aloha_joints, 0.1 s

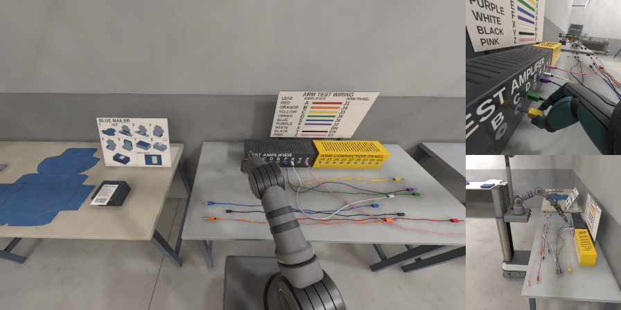R joints -19 62 -10 76 113 -42 -5, 652 -8 56, 63 -3 -78, -5 -100 0, 3, tips 14 28 105, 13 50 106, 6 38 53. Torso joints 586. Base. Camera 22 161 761, 71 2 -70, 3 -100 0
[-0.335, 1.085, -0.174, 1.328, 1.965, -0.739, -0.091, 0.04, 0.014, 0.028, 0.105, 0.013, 0.050, 0.106, 0.006, 0.038, 0.053, 0.586, 0.000, 0.000, 0.000]

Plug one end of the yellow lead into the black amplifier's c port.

[-0.321, 1.122, -0.161, 1.256, 1.983, -0.762, -0.120, 0.00, 0.016, 0.049, 0.096, 0.017, 0.029, 0.096, 0.006, 0.038, 0.054, 0.586, 0.000, 0.000, 0.000]
